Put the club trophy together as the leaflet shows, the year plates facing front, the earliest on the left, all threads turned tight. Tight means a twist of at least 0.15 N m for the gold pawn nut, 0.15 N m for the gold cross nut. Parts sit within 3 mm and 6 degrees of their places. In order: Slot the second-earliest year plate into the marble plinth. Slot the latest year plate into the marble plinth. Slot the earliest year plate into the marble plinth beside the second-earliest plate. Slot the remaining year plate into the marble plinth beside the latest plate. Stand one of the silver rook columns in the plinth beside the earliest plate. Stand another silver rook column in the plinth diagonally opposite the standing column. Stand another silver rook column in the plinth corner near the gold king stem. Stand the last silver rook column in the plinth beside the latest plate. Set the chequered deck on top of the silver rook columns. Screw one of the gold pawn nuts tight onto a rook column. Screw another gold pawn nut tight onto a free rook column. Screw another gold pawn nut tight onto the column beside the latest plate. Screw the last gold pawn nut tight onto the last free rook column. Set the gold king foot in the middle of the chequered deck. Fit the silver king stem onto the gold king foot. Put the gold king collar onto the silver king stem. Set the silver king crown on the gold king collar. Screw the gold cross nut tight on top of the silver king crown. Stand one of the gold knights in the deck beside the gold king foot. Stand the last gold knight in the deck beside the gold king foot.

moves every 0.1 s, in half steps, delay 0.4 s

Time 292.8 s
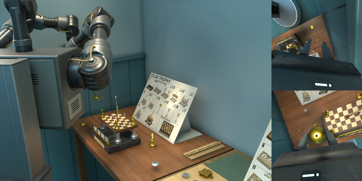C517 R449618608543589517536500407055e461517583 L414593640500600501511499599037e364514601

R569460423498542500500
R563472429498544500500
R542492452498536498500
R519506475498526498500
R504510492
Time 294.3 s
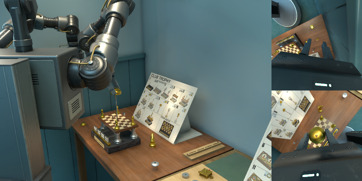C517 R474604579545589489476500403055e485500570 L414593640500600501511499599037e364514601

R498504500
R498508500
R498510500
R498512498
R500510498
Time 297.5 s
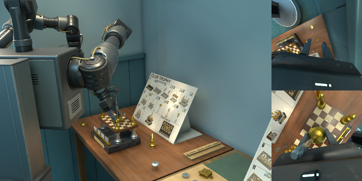C517 R474641579545589489476500403055e481531587 L414593640500600501511499599037e364514601

R500496500
R500484500
R498466500500502502496
R492440508502510506500
R485422523505520512491
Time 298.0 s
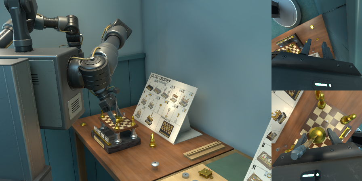C517 R474641580545589489476500403070e481531587 L414593640500600501511499599037e364514601

R472436551505528516500
R459464578507532518496e513476485
R454492596507530518500e492506504
R459508604509528516496e485524515
R475518605509528514500e495538518
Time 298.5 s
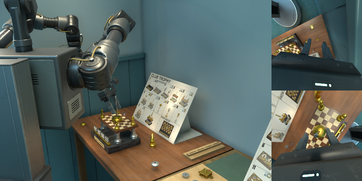C517 R472627583538591487466500406061e485521582 L414593640500600501511499599037e364514601

R495520606511530514496e511552518
R521518603513528513500e525552513
R540520596513528513495e526542507
R552528592515528513500e528552509
R556540586515530511496e532568509
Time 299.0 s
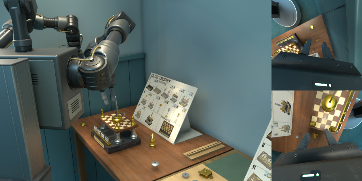C517 R463627609521597485442500418049e485523583 L414593640500600501511499599037e364514601

R547562566515530511500e532572507
R536578550517530511500
R519568527512522507500
R509550512508514504500
R500524502506506502500
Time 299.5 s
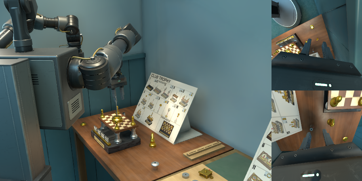C517 R473634633506600492423499437040e491537586 L414593640500600501511499599037e364514601

R498510500504502500497
R500500500502500500497
R500500498500500500500
hold
R500500500
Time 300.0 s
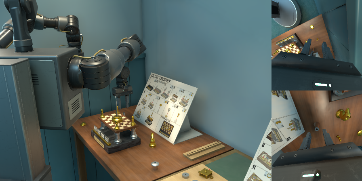C517 R477647638500600500414500448040e497549586 L414593640500600501511499599037e364514601

R500500500
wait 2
R500514498
R500528498
R498544500
R498552500
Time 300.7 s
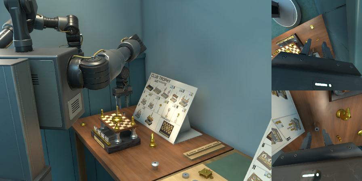C517 R477647638500600500414500448037e497550586 L414593640500600501511499599037e364514601

R500544500
R502528500500500500463e500532502
hold
hold
hold
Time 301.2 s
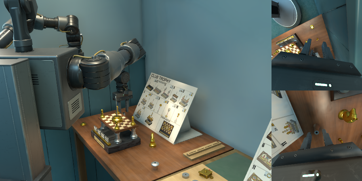C517 R477655638500600500414500448037e496556587 L414593640500600501511499599037e364514601

R498500500
hold
R500498500
R500486498
R500468500500496500500
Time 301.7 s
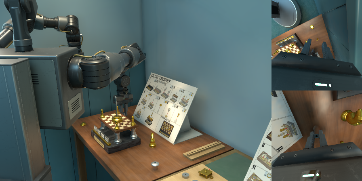C517 R477659638500600500414500448016e496560587 L414593640500600501511499599037e364514601

R500438500500484500500
R500414498500472500500
R498396492500464500500
R497392484498458500500e509412484
R499394468498456500500e517408475
R498402450498454500500
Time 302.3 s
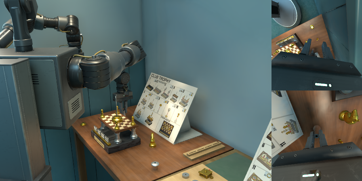C517 R477653638500600500417500444016e497555586 L414593640500600501511499599037e364514601

R495416430500454500500
R494424416500456500500
R494434406498458500500
R492440406498458500500e540444446
R490442404498458500500e536444444
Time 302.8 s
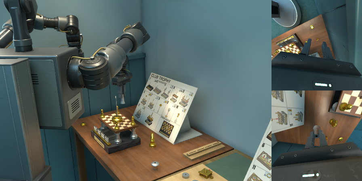C517 R476626632500600500443500418016e503533580 L414593640500600500511500599037e364514601

R492442404498460500500e534450444
R492442402498462500500e533454442
R492444402498462500500e529456441
R492452404498460500500e527462443
R492464410498458500500e524470449
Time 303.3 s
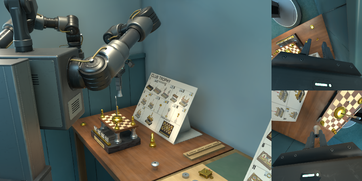C517 R475608609500600500479500402016e514517566 L414593640500600500511500599037e364514601

R493486438498464500500
R497504470498474500500
R498510492498486502500
hold
R500500500500500500500
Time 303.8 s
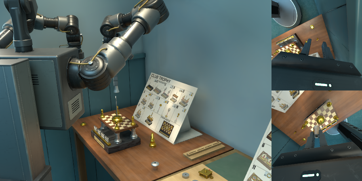C517 R473595584500600500515500401016e522506551 L414593640500600501511499599037e364514601

hold
hold
R498500500
hold
hold
